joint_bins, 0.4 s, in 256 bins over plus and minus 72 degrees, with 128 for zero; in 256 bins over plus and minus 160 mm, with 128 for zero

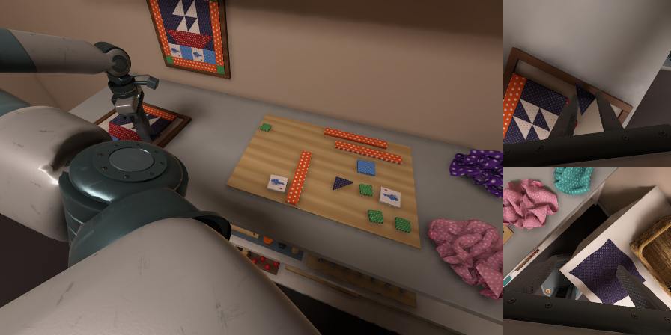R joints 105 68 -80 123 -72 106 -103, 452 -365 274, 0 0 -100, -32 -95 0, 128. L joints 65 124 -90 110 97 -65 -43, 166 726 70, 0 -1 -100, -46 -89 0, 38. Torso joints 661. Base. Head 52 50. Camera 99 62 582, 39 51 -77, 79 -61 0

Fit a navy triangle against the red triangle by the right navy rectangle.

128 128 128 128 128 128 128 255 129 128 122 120 131 131 129 60 128 128 128 128 128 128
